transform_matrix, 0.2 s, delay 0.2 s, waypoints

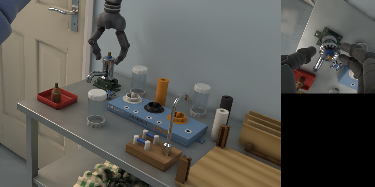R 893 23 939, 0 0 -100, 40 -92 0, 55, tips 0 -39 176, 15 38 178, -15 38 178. Camera -181 -831 1425, 77 49 -42, 58 -81 11
matrix: 0.915 0.403 0.005 0.893 0.403 -0.915 0.004 0.023 0.006 -0.002 -1.000 0.939; gripper: 0.055; thumb: 0.000 -0.039 0.176; index: 0.015 0.038 0.178; middle: -0.015 0.038 0.178

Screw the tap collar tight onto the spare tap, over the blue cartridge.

matrix: 0.918 0.397 0.005 0.894 0.397 -0.918 0.004 0.022 0.006 -0.002 -1.000 0.940; gripper: 0.044; thumb: 0.000 -0.034 0.176; index: 0.015 0.031 0.178; middle: -0.015 0.031 0.178
